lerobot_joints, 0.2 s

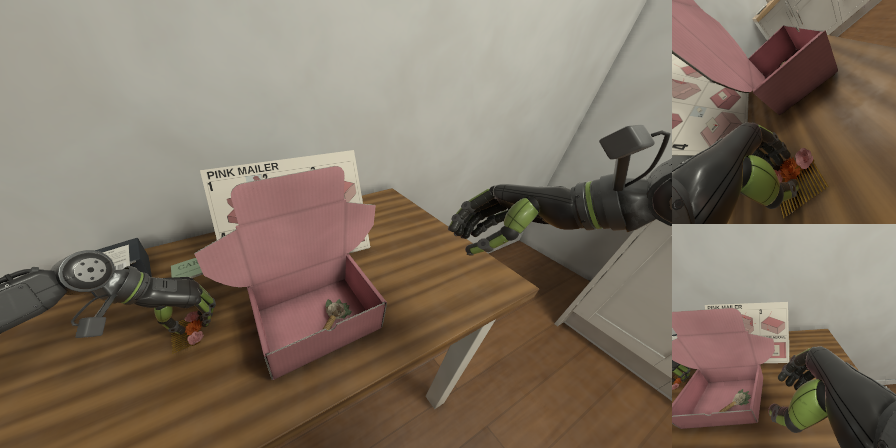R joints 100 103 -72 129 108 -58 50, 361 -303 1085, 14 62 -77, 99 -15 6, 34, tips 15 22 125, 21 71 126, 4 72 125, -12 72 122, -27 74 109. L joints 86 54 -98 91 116 -53 -52, 493 203 839, 0 1 -100, -23 97 1, 30, tips 16 -23 124, 21 -69 126, 3 -67 126, -13 -63 122, -28 -64 109. Torso joints 347. Base. Camera 106 -22 1333, 79 -20 -58, -25 -97 0
{"right_j1.pos": 99.7, "right_j2.pos": 103.2, "right_j3.pos": -71.7, "right_j4.pos": 129.0, "right_j5.pos": 108.0, "right_j6.pos": -58.2, "right_j7.pos": 49.8, "right_grip.pos": 36, "right_thumb_x.pos": 15.0, "right_thumb_y.pos": 22.2, "right_thumb_z.pos": 124.6, "right_index_x.pos": 21.0, "right_index_y.pos": 71.5, "right_index_z.pos": 125.7, "right_middle_x.pos": 4.0, "right_middle_y.pos": 71.6, "right_middle_z.pos": 125.0, "right_ring_x.pos": -12.4, "right_ring_y.pos": 71.8, "right_ring_z.pos": 121.8, "right_little_x.pos": -27.2, "right_little_y.pos": 73.7, "right_little_z.pos": 109.3, "left_j1.pos": 86.3, "left_j2.pos": 54.2, "left_j3.pos": -97.6, "left_j4.pos": 90.8, "left_j5.pos": 116.1, "left_j6.pos": -53.2, "left_j7.pos": -51.7, "left_grip.pos": 31, "left_thumb_x.pos": 15.5, "left_thumb_y.pos": -23.1, "left_thumb_z.pos": 124.4, "left_index_x.pos": 20.7, "left_index_y.pos": -68.7, "left_index_z.pos": 125.9, "left_middle_x.pos": 3.5, "left_middle_y.pos": -67.1, "left_middle_z.pos": 125.6, "left_ring_x.pos": -13.0, "left_ring_y.pos": -63.2, "left_ring_z.pos": 121.8, "left_little_x.pos": -27.8, "left_little_y.pos": -63.8, "left_little_z.pos": 109.2, "t1.pos": 347.3, "forward.pos": 0.0, "left.pos": 0.0, "turn_left.pos": 0.0}

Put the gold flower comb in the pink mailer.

{"right_j1.pos": 99.7, "right_j2.pos": 103.2, "right_j3.pos": -71.7, "right_j4.pos": 129.1, "right_j5.pos": 108.0, "right_j6.pos": -58.2, "right_j7.pos": 49.8, "right_grip.pos": 36, "right_thumb_x.pos": 15.1, "right_thumb_y.pos": 22.0, "right_thumb_z.pos": 124.6, "right_index_x.pos": 21.0, "right_index_y.pos": 71.1, "right_index_z.pos": 125.9, "right_middle_x.pos": 4.1, "right_middle_y.pos": 71.6, "right_middle_z.pos": 125.0, "right_ring_x.pos": -12.5, "right_ring_y.pos": 72.3, "right_ring_z.pos": 121.8, "right_little_x.pos": -27.1, "right_little_y.pos": 73.5, "right_little_z.pos": 109.3, "left_j1.pos": 87.6, "left_j2.pos": 54.9, "left_j3.pos": -97.1, "left_j4.pos": 92.4, "left_j5.pos": 115.7, "left_j6.pos": -54.2, "left_j7.pos": -50.0, "left_grip.pos": 15, "left_thumb_x.pos": 15.4, "left_thumb_y.pos": -35.0, "left_thumb_z.pos": 121.8, "left_index_x.pos": 20.8, "left_index_y.pos": -59.7, "left_index_z.pos": 123.8, "left_middle_x.pos": 4.1, "left_middle_y.pos": -63.0, "left_middle_z.pos": 124.6, "left_ring_x.pos": -12.0, "left_ring_y.pos": -61.3, "left_ring_z.pos": 120.8, "left_little_x.pos": -27.8, "left_little_y.pos": -62.8, "left_little_z.pos": 109.2, "t1.pos": 347.3, "forward.pos": 0.0, "left.pos": 0.2, "turn_left.pos": 0.0}
